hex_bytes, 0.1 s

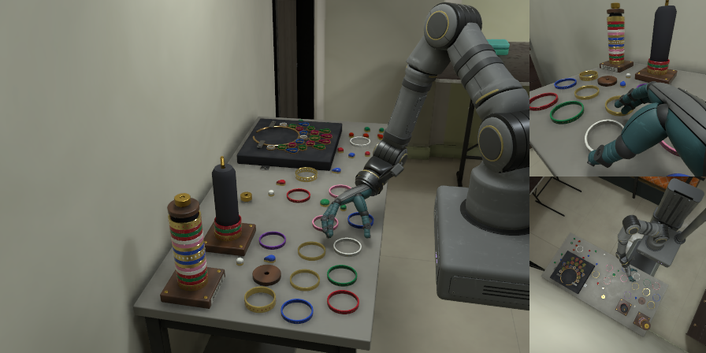R 153 677 981, -4 67 -74, -99 -10 -3, 68, tips 14 -1 105, 18 80 106, 3 80 105. Base. Camera 709, -2 48 88, 100 4 0

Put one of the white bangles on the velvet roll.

7ED7FD83180080080029E800800800800800800800800800800800800
